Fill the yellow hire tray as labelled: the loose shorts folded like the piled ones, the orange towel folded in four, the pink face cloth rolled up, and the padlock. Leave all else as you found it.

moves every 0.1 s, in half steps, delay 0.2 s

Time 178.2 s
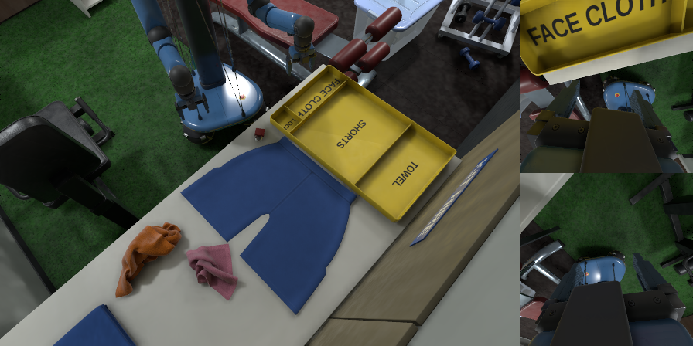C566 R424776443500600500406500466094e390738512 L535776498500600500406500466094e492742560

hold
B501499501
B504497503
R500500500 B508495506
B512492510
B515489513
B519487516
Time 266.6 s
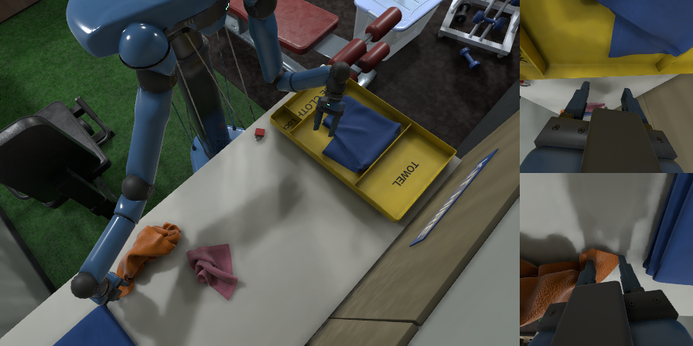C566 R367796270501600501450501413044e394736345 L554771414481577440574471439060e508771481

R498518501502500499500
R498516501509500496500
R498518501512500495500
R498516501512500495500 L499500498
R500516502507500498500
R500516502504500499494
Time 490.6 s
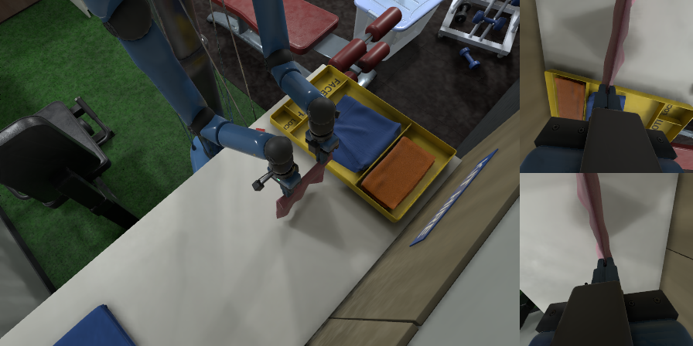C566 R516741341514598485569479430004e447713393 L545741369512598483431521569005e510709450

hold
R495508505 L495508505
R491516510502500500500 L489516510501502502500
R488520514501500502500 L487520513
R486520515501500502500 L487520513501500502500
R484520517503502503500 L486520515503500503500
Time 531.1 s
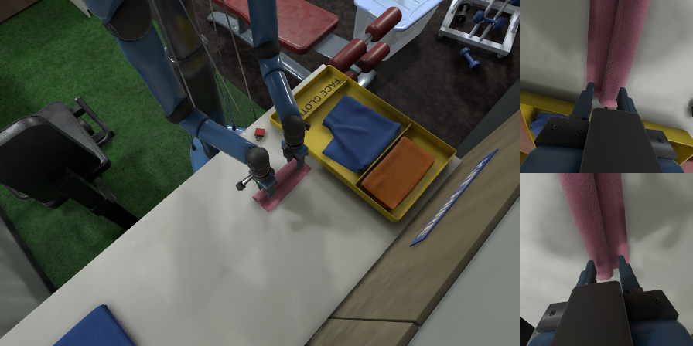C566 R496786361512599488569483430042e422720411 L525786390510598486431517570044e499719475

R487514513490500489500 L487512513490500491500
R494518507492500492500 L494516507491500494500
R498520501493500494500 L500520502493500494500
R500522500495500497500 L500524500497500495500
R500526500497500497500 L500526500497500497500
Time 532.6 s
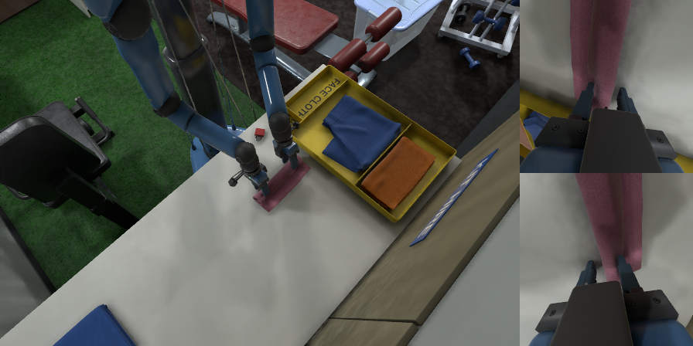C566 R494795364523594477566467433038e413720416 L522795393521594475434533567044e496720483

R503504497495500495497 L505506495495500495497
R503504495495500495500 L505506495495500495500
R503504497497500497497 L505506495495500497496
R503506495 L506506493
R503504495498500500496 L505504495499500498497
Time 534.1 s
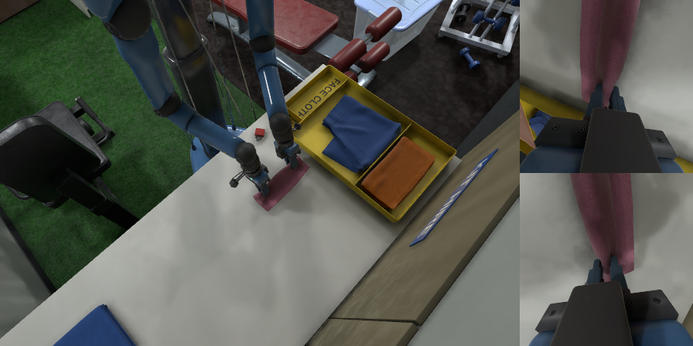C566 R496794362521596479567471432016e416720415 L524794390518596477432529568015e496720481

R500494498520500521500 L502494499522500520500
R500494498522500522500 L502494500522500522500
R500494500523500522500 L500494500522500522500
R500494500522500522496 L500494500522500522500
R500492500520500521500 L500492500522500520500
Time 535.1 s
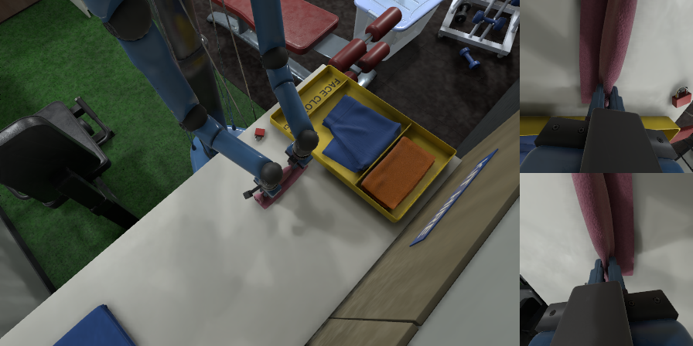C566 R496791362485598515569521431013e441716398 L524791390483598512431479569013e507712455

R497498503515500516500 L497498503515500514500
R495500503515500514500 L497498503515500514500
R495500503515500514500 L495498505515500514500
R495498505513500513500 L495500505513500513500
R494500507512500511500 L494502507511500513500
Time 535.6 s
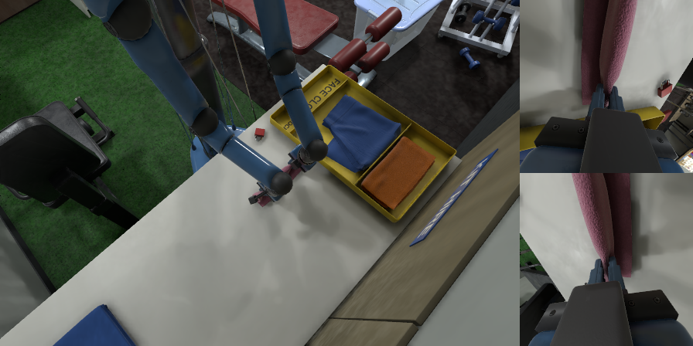C566 R495791363470591530564542436013e450711390 L523791391468591527436458564013e514705443

R492500508512500511500 L494498507510500511500
L495498505507500506500
hold
hold
hold
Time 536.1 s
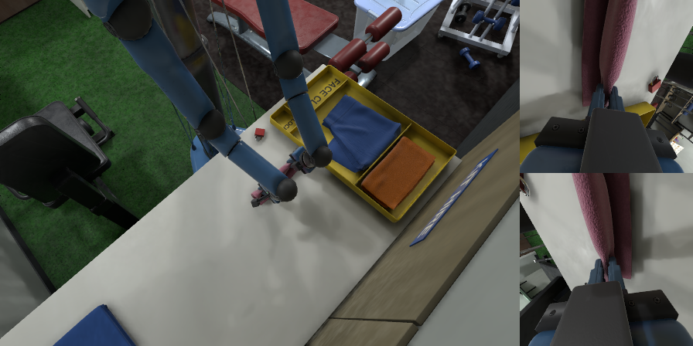C566 R494791364465587535561550438013e455708386 L522791392462587533439450561013e517699436

hold
R497502503501500502500 L499502504501500502500
R495504505503500503500 L496504507503500503500
R495504505503500503500 L495504505503500503500
R497504503503500503505 L495504503503500503505
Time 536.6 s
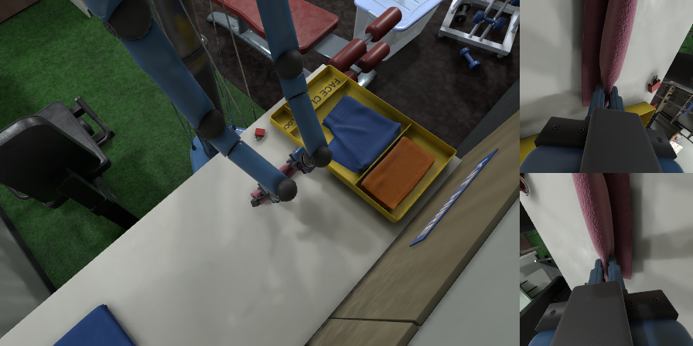C566 R493791364464586536561551439013e456707386 L522791393461586534439449561013e518698435

R497502503
R498502501501500502511 L500500502502500500511
hold
R502498499500500500508 L502500499500502500507
R505498497499500498500 L503500497498500500500
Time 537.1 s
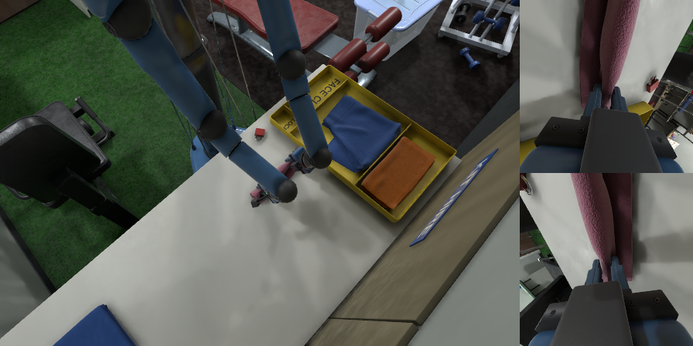C566 R492792365463585538559553440024e457706385 L521792393460585535440447560024e519695432

R505498495497500497506 L503496495497500497506
R506496493497500497500 L505496495497500495500
R506494493495500495505 L508496494495500495505
R508496492494500492500 L508496494493500494500
R508498492492500492506 L508498494492500492506
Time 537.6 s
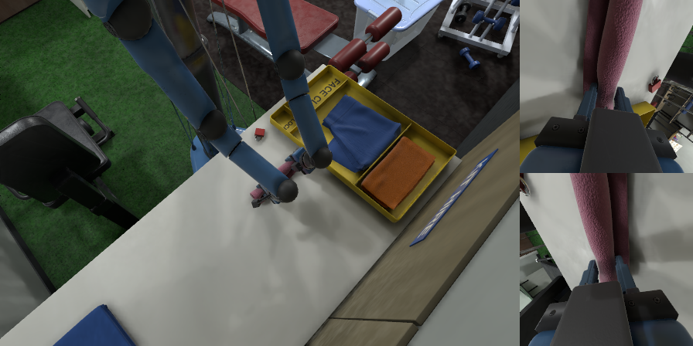C566 R494791363466587535561549438040e456707386 L523791392463587532439451562039e518697434

R509496490492500492500 L508498492492500492500
R509498490490500491505 L511498490492500492505
R511500490488500491500 L511498488490500489500
R513500489488500489506 L511498488488500489506
R513498489489500487500 L512498486486500488500
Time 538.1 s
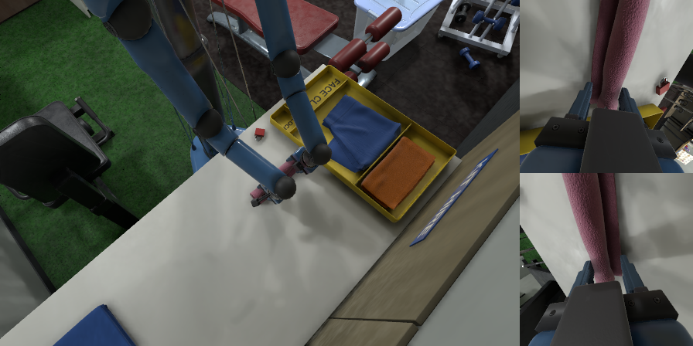C566 R497791360473593526565537434056e452710389 L526791389471593524435462566056e515703441

R511498488487500487500 L511498488487500487500
R511498488487500487500 L511500488487500487500
R511498488487500487500 L511500488487500487500
R509500490487500487500 L511498490487500487500
R508498492487500487504 L508498492487500487504
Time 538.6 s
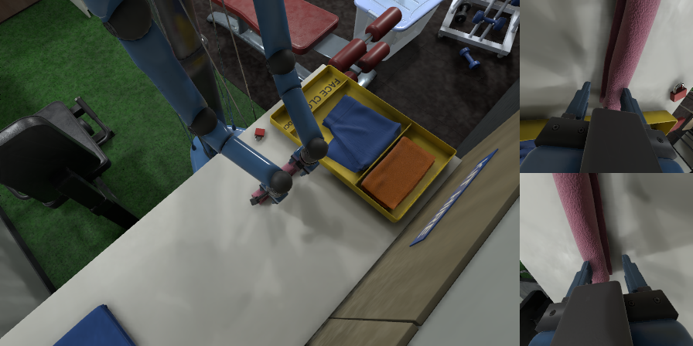C566 R500790357484598516568522431057e446713393 L529791386482597514431478569056e511708448

R508498492487500487500 L508498492487500487500
R508498492486500488500 L508498494487500487500
R508498494486500488500 L508498494486500488500
R505496495489500487500 L506498493486500488500
R503498497494500492500 L503498497
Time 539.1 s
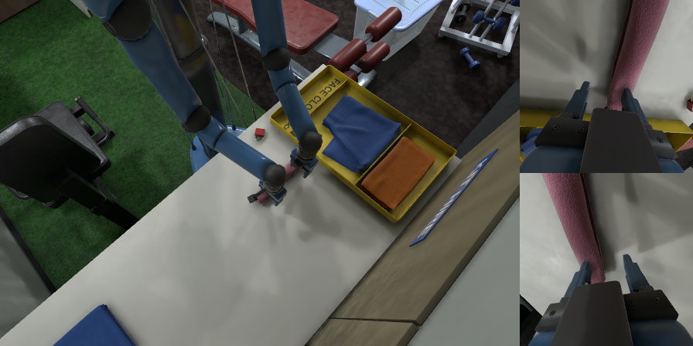C566 R502790355496600503570505429061e440716398 L531790383494600501430495571060e507712456

hold
R502500499
hold
hold
hold
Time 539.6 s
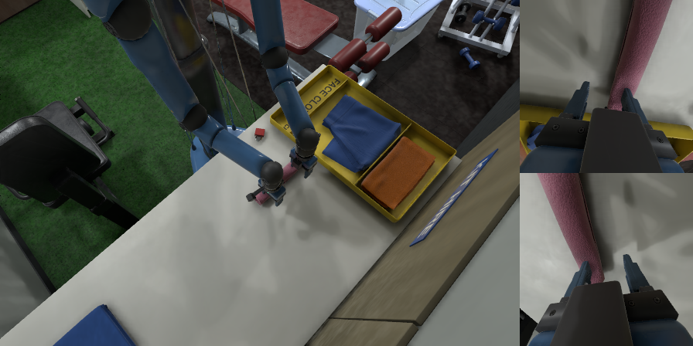C566 R503790354500600500570501429061e439717399 L532790383497600498430500571060e506713458

R498490500498500500505 L498488501499500496503
R496480499498500500510 L498478501499500494506
R493476496 L495478503499500494500
R487474493500500500515 L494484501499500494500
R477472486500502498500 L490492500499500494500
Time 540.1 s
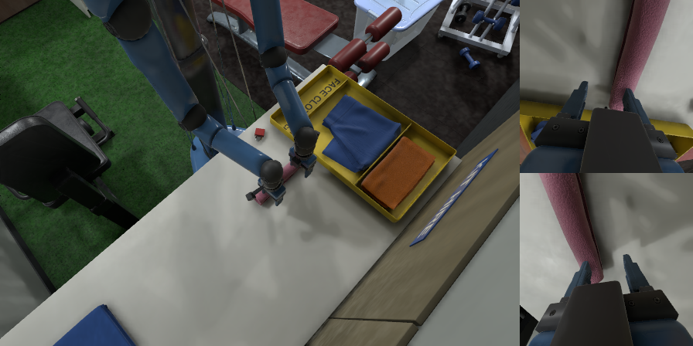C566 R502786354500600500570500429061e437717400 L531786383501600497430503571066e505714459

R464468479499506498509 L486496497497500495500
R447464473497506497500 L483498496497500497500
R434464468497506497505 L481498493497500497503
R428464466497506497500 L475498492497500497500
R426462466497506497500 L473498491497500497500
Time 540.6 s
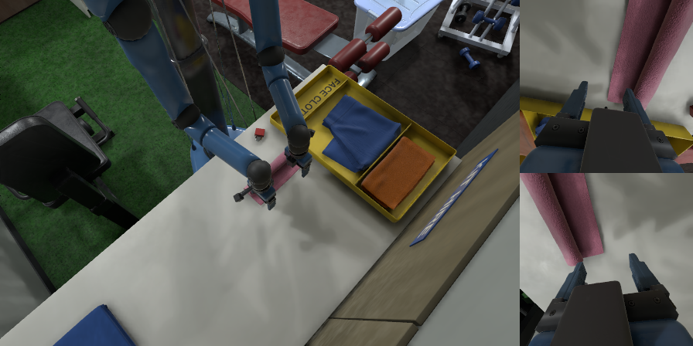C566 R488776347503600497567496426086e430719403 L526785382505600495430507571066e503715461

R429464470497508497500 L470498489495500495500
R432466473497508497506 L468500486495500495500
R432466475497508497500 L464500485497500497500
R431466479499510498500 L461498482497500497503
R430466481499510498500 L457498481497500497500
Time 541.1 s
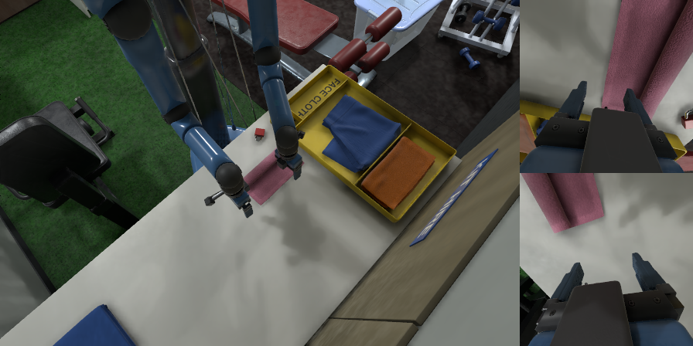C566 R471767339506600495561492422092e422720408 L519785379509599491430512570069e499716462

R434470484496508499500 L459500482497500497500
R459482490498504500500 L474500490
R486494497500502500500
hold
hold
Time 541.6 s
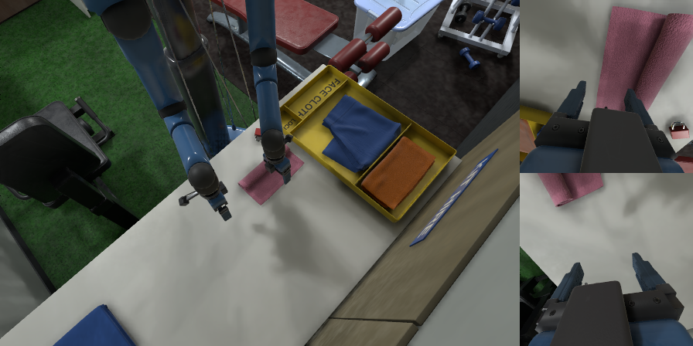C566 R458761336508599493556490418092e420720411 L510785375511599489430515570072e497715461

hold
hold
R509510521498498500486 L502500517498500500491
R523518541496494499477 L504500534498500500487
R529520550496492499500 L506500543
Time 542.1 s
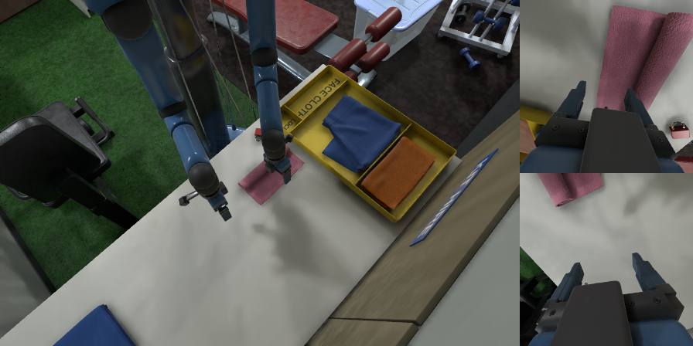C566 R459762338507599492557490418092e419720412 L511785377511599489430516570072e497716462

R527522550499494498472 L507500541498500500483
R527526550499494498500 L503502540
R528526548497494497495 L501502539498502500491
R527528550497494497500 L499502537
R527528552499494498495 L499500539498500501497
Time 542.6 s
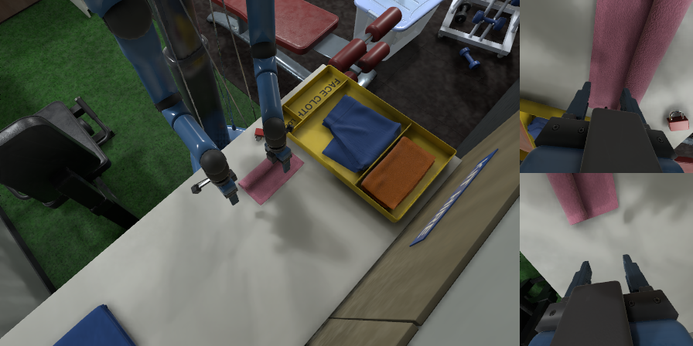C566 R467769351509599490562486422055e413720420 L512785388511599487431517570051e496719474

R528530556498492500500 L498498543
R529532560498492500494 L495500546500500500496
R528534562497494497500 L493500546500500500500
R528536562497494497500 L492498543498500500500
R526536554499494498500 L490498535
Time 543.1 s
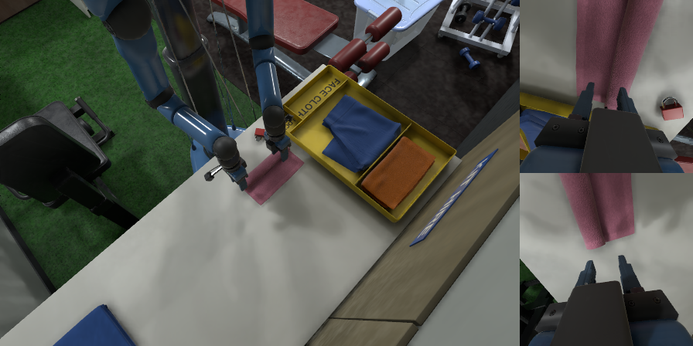C566 R475779369511599487567483427044e405719424 L511785401511598486431518570044e495720487

R523534543499494498500 L491500527
R518532529 L494512517
R512532517 L494522507500500502500
R508530508 L498526501
R503528503 L500528502500500500500
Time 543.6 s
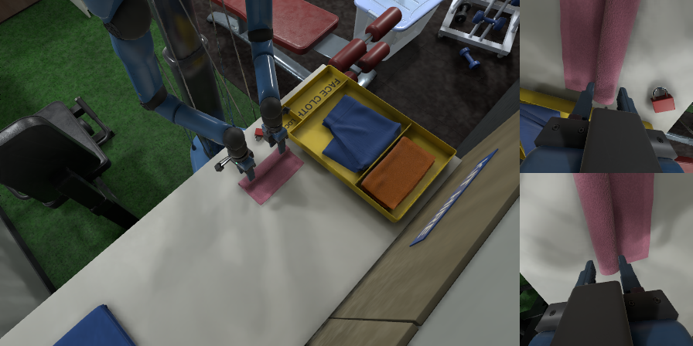C566 R480787377512598486569482430044e402718422 L509787406510598485431518570044e494720494

R500526500 L500526500
R498526500 L500526500
R500526500 L500526500
R500524500 L500524500
R500514500 L500514500
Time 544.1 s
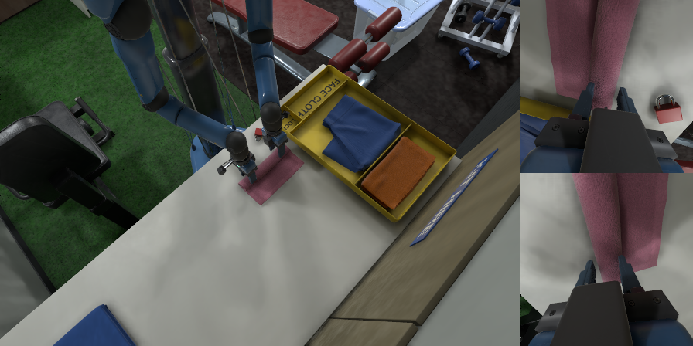C566 R480796378513598487569482430044e404719421 L509796406510598485431518570044e494720493

hold
hold
R500502498499498498492 L500504498499500498492
R503502497497498495488 L503504497495500497488
R503504497495500495500 L503504495495500497500
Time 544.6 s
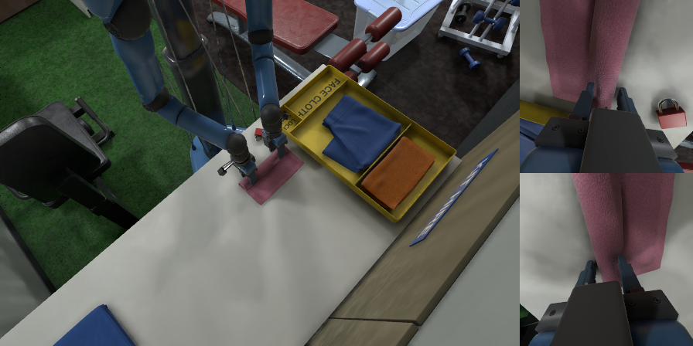C566 R480796377514598486569481430044e404719421 L509796406511598484431519570044e494720492

R505504495495500497487 L505504495495500495485
R503502495497500497500 L506506493495500495500
R503502495497500497496 L505504495497500497494
R503502495 L505504495497500497500
R503502497498500500497 L503502497499500498497
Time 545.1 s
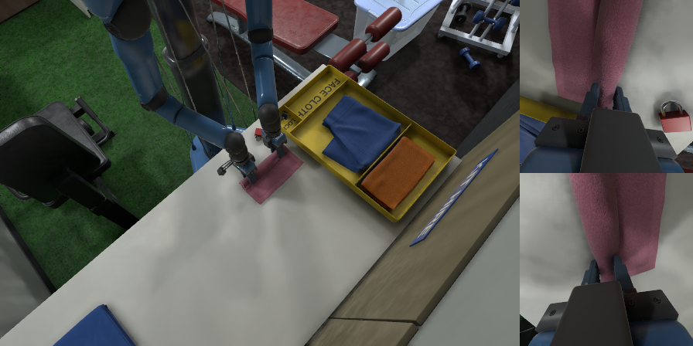C566 R481796377518597482568475431027e402718422 L510796405515597480432525569026e494720494

R503502495499500498500 L503502497499500498500
R501502496499500498496 L505502497498500500497
R503502497
R501502496500500502496 L502502499500500500496
R501500496503500505500 L502502499503500503500
